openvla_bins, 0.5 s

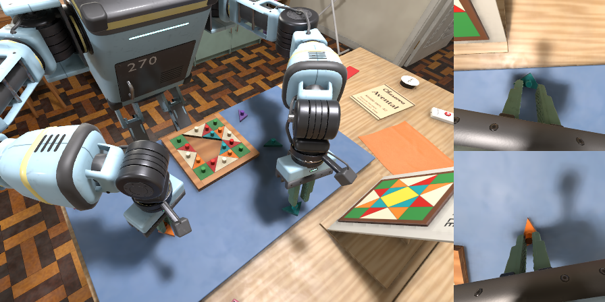R -138 161 539, -5 63 77, -55 63 -55, 11. L 165 107 559, 5 79 62, -93 26 -26, 22. Base. Camera 578, 4 -63 -78

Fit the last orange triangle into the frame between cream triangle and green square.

129 118 118 128 128 128 0 128 128 128 128 128 128 50 128 128 128
